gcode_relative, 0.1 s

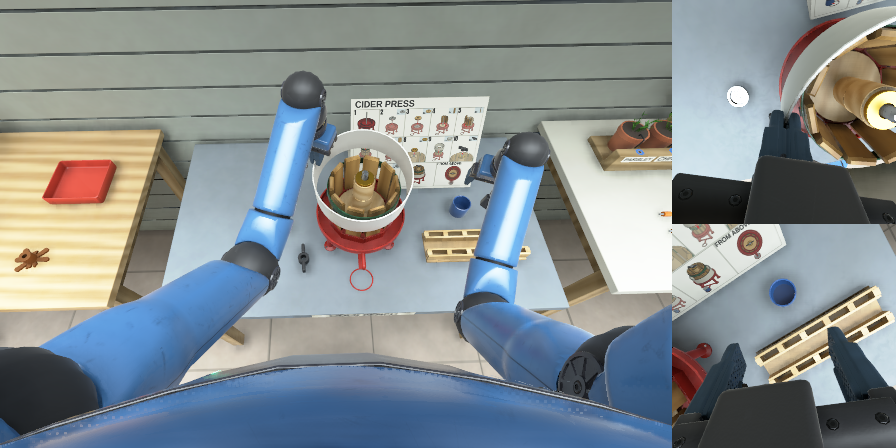R 574 -401 268, 35 -14 -93, -37 -93 0, 80. L 614 27 336, 19 -5 -98, -41 -91 -3, 3. Base. Camera 96 -2 949, 48 -2 -88, -3 -100 0

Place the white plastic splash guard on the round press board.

T2 G91 G1 X8.6 Y-4.2 Z-12.4 A1.1 B2.8 C-1.6 S0.4
